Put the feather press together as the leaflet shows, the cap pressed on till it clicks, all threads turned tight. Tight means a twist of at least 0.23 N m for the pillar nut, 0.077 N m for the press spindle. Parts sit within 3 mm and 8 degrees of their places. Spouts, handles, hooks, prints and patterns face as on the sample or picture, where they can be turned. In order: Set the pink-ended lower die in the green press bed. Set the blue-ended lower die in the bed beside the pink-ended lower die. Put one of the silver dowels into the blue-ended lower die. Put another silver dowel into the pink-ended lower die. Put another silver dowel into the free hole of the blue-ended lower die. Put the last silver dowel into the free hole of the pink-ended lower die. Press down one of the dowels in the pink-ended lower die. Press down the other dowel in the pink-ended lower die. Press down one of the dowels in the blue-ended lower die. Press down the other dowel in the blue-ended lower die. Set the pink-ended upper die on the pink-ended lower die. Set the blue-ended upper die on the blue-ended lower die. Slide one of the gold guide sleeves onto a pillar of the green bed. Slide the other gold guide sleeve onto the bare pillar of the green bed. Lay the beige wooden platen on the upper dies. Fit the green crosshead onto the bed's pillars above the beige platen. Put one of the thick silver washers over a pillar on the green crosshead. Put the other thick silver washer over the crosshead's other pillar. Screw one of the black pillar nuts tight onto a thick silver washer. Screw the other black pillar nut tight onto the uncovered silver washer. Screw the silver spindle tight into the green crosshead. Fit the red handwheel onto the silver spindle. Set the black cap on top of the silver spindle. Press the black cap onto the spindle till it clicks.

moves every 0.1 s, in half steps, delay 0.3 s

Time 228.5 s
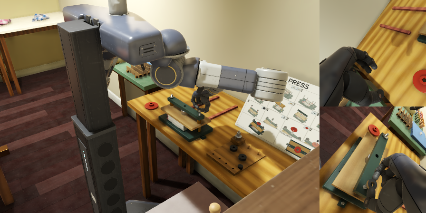C531 R539670521502600500442501582008t517530606i518562608m507545563r490543556l478542551e574594431 L480653611500600500401500484044t515483624i524424625m506423625r490459566l479461559e418652566

R498506498
R498506498
hold
hold
R498500498
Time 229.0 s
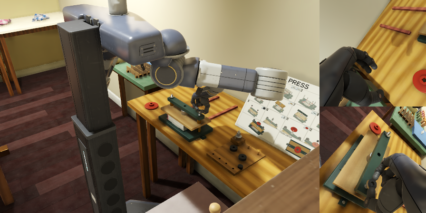C531 R539672521504600500442502582008t517531606i518562608m507545563r490543556l478542551e574594431 L479653611500600500401500484044t515483624i524424625m506423625r490459566l479461559e418652566

hold
Rt500501498
hold
hold
Ri501495498
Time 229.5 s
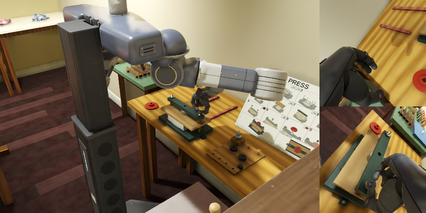C531 R539672521504600500442502582008t517531606i518562608m507545563r490543556l478542551e574594431 L479653611500600500401500484044t515483624i524424625m506423625r490459566l479461559e418652566

hold
hold
R498512500498500498500
R500524502496500498500e504504522
R500522502496500498500
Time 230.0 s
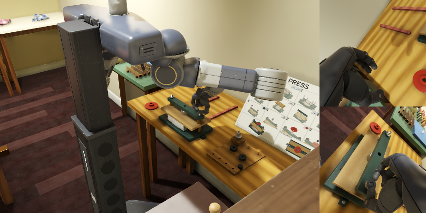C531 R539672521504600500442502582008t517530606i519562608m507545563r490543556l478542551e574594431 L480653611500600500401500484044t515483624i524424625m506423625r490459566l479461559e418652566

R498512500
hold
R498504498t500503499i501494497
hold
Ri500494497
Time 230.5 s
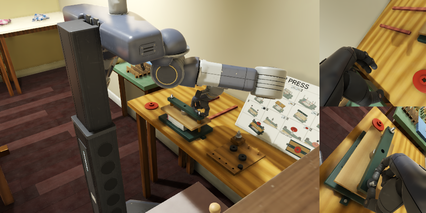C531 R540676521505600497442505582008t517530605i519562608m507545563r490543556l478542551e575595434 L479653611500600500401500484044t515483624i524424625m506423625r490459566l479461559e418652565

hold
hold
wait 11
R498502500t500501500i501495498
Ri500498499
R498500500t500499500i500501500
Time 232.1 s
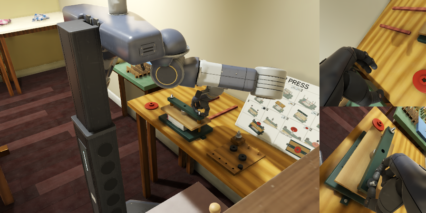C531 R540676521505600497442505582008t517531605i518562608m507545563r490543556l478542551e575595434 L479653611500600500401500484044t515483624i524424625m506423625r490459566l479461559e418652566

R498498500t500497500i500502500
R498490500t500496501i500504500
R498478500t499495501i499505500
R498468498t500496500i499505500m500499505r500498504l501498503
R498466498m500498507r500499503l501497504
R500478498t500499500m500498508r500498506l500499503
R498492498m500500506r500499503l501498503
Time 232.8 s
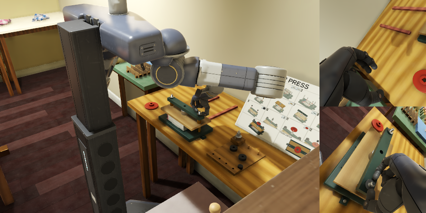C531 R539673521505600497442505582015t517526606i517567608m507545563r490543556l478542551e575593433 L479653612500600500401500484044t515483624i524424625m506423625r490459566l479461559e418652566

Rm500501504l501498503
Rr500500502l501498503
Rr500500502l500500501
Rt501498504i500504506m499500505r500500502
Rt501488514i501515515m499505523r500500502l500501501
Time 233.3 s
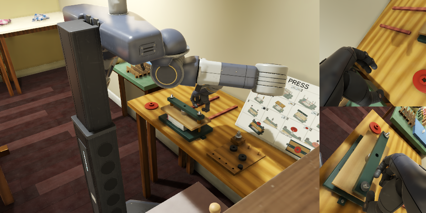C531 R539669521505600497442505582017t517524606i517569608m507544573r490541562l479538557e575591433 L480653611500600500401500484044t515483624i524424625m506423625r490459566l479461559e418652566

Rt501476517i502527516m498528544r500500502
Rt499470513i506527510m499551544
Rt500475504i506519502m500554527r500499501l500500501
Rt498487499m503534507
Rt498495499i502503499m502517500
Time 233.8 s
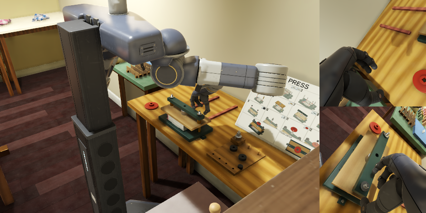C531 R539669521505600497442505582066t518502624i519597626m503568618r490541565l479539558e575591433 L479653611500600500401500484044t515483624i524424625m506423625r490459566l479461559e418652566

hold
Rt499499500
hold
hold
R519494494t500507501i500494500m500493500
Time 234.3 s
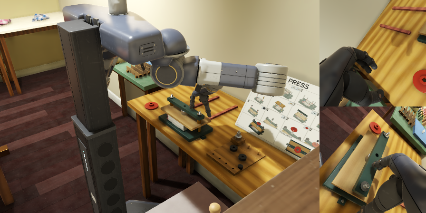C531 R539669521505600497443505582096t515488623i523603625m506606625r490540566l478539559e575591433 L479653611500600500401500484044t515483624i524424625m506423625r490459566l479461559e418652566

R541492488502500502500t500514501i500489500m500488500e492504475
R564498478t500515501m500488500
R578508463i500490500m500488500
R579516451502500502500t500504499i500489500m500488500
R575524442t500502498i500488500m500488500e476528452
R568530436500500502500t500509500i500491500m500490500e476524456
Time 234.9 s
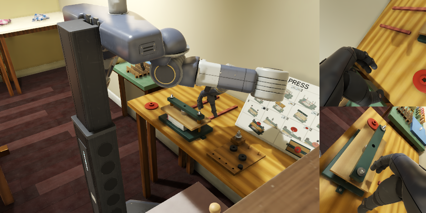C531 R552669517504600498442504582073t515504626i523591625m506592625r490540566l478539559e572594424 L479653612500600500401500484044t515483624i524424625m506423625r490459566l479461559e418652565

R558534431500500504500t500511500m500495500e472528455
R547536428t500502500i500499500m500499500e470528457
R537542427502500502500t500505499i500496499m500496499r500501499l501500499e469526461
R524544436t500499500i500499500m500499500r500500501l501500501
R511544449t500504500i500498500m500498500r500501500l501500500
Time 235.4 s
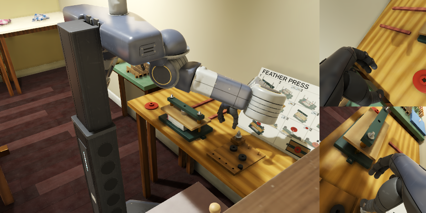C531 R570678499501600499443501582051t515513625i523578626m506579625r490540566l478539559e564602411 L480653611500600500401500484044t515483624i524424625m506423625r490459566l479461559e418652566

R503538470500502500500i500502500m500501500r500500501l500500501
R499528488
R498516496
hold
hold
